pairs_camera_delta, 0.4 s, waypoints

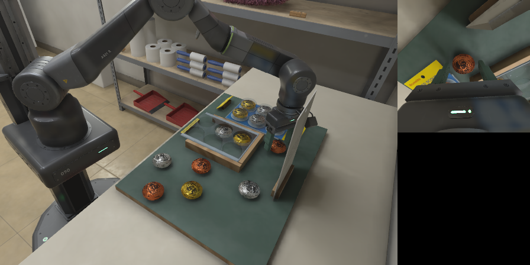R 247 34 799, -3 77 64, -90 26 -36, 70. Base. Camera 573, 3 -77 -64

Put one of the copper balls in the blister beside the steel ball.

position x=+0 y=+4 z=+5 rotation rx=+0.0 ry=+0.2 rz=+0.1 | base forward=+0 left=+0 turn_left=+0.0
